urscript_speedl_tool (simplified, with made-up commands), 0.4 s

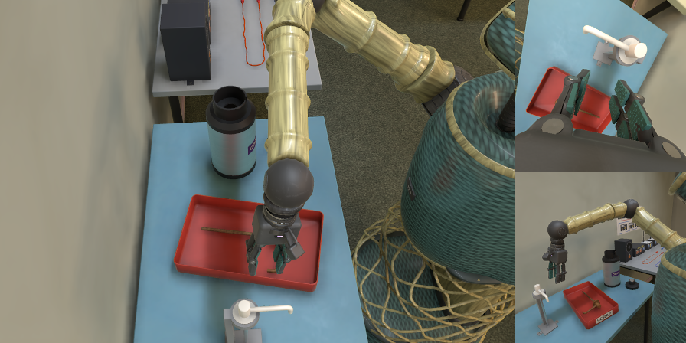R 16 904 439, -16 97 -15, -97 -18 -14, 45. Camera 1198, 0 81 59, 100 0 0

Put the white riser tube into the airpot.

speedl(in_tool([0.088, 0.063, -0.021, 0.27, -0.12, -0.66]), a=5)
rq_move(152)
